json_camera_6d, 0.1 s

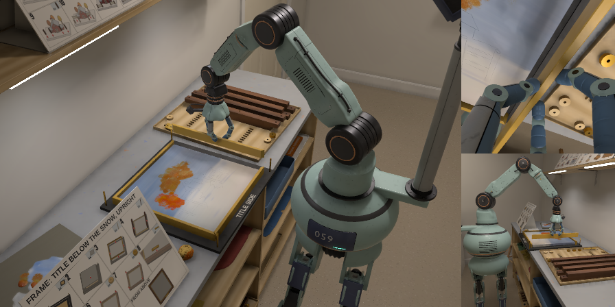R -53 -59 1782, -1 82 57, 45 -51 74, 29, tips 0 -6 146, 26 16 146, -26 16 146. Base. Camera 1110, 1 -81 -59
{"arm": {"position": [-0.053, -0.059, 1.782], "rotation": [-0.895, -0.261, 0.362, 0.446, -0.508, 0.737], "gripper": 0.029, "thumb": [0.000, -0.006, 0.146], "index": [0.026, 0.016, 0.146], "middle": [-0.026, 0.016, 0.146]}, "base": [0.000, 0.000, 0.000]}

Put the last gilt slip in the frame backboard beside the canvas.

{"arm": {"position": [-0.052, -0.033, 1.807], "rotation": [-0.897, -0.244, 0.368, 0.441, -0.496, 0.748], "gripper": 0.014, "thumb": [0.000, 0.000, 0.143], "index": [0.023, 0.010, 0.145], "middle": [-0.024, 0.010, 0.145]}, "base": [0.000, 0.000, 0.000]}
